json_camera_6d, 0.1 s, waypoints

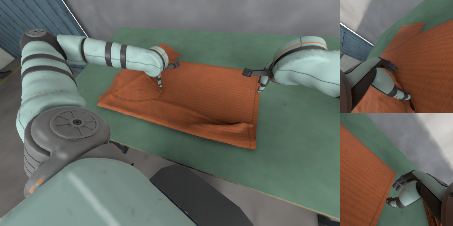R 316 -96 449, 14 49 86, 48 -80 37, 30, tips 13 18 105, 18 60 105, 4 61 105. L -61 -154 611, 13 49 86, 47 73 -49, 66, tips 13 0 105, 18 -79 106, 3 -80 105. Base. Head 38 50. Camera 466, -14 -49 -86
{"right": {"position": [0.316, -0.096, 0.449], "rotation": [-0.866, -0.358, 0.348, 0.478, -0.796, 0.372], "gripper": 0.030, "thumb": [0.013, 0.018, 0.105], "index": [0.018, 0.060, 0.105], "middle": [0.004, 0.061, 0.105]}, "left": {"position": [-0.061, -0.154, 0.611], "rotation": [0.873, -0.469, 0.134, 0.470, 0.735, -0.489], "gripper": 0.066, "thumb": [0.013, 0.000, 0.105], "index": [0.018, -0.079, 0.106], "middle": [0.003, -0.080, 0.105]}, "base": [0.000, 0.000, 0.000], "head": [0.664, 0.873]}

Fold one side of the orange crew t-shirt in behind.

{"right": {"position": [0.317, -0.098, 0.450], "rotation": [-0.867, -0.357, 0.348, 0.478, -0.796, 0.372], "gripper": 0.030, "thumb": [0.013, 0.018, 0.105], "index": [0.018, 0.059, 0.105], "middle": [0.004, 0.061, 0.105]}, "left": {"position": [-0.053, -0.168, 0.608], "rotation": [0.875, -0.466, 0.135, 0.467, 0.735, -0.491], "gripper": 0.040, "thumb": [0.013, -0.012, 0.104], "index": [0.017, -0.071, 0.106], "middle": [0.003, -0.074, 0.105]}, "base": [0.000, 0.000, 0.000], "head": [0.661, 0.872]}
